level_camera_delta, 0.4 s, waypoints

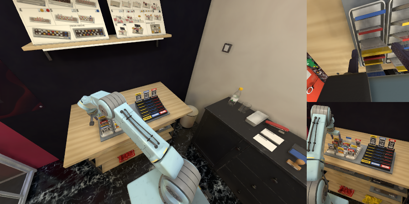R -443 630 527, -7 99 16, 89 -1 46, 72. Base. Camera 740, 0 65 76, 100 0 0

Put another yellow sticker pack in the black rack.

R503508502500500500499 B500500500
